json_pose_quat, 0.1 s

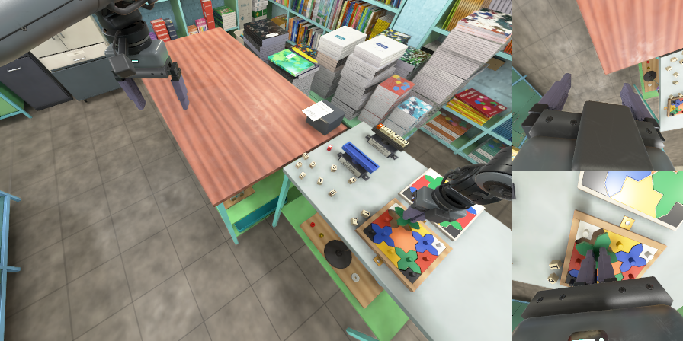R 407 -478 858, 0 0 -100, -45 -89 0, 10. L 604 214 1129, 0 0 -100, 0 -100 0, 94. Base. Camera 229 -1 1417, 53 -1 -85, -2 -100 0
{"right": {"position": [0.407, -0.478, 0.858], "rotation": [0.001, 0.972, -0.234, -0.001], "gripper": 0.010}, "left": {"position": [0.604, 0.214, 1.129], "rotation": [0.000, -1.000, 0.000, -0.001], "gripper": 0.094}, "base": [0.000, 0.000, 0.000]}

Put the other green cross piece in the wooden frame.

{"right": {"position": [0.410, -0.473, 0.845], "rotation": [0.001, 0.975, -0.221, -0.001], "gripper": 0.000}, "left": {"position": [0.604, 0.214, 1.128]}}
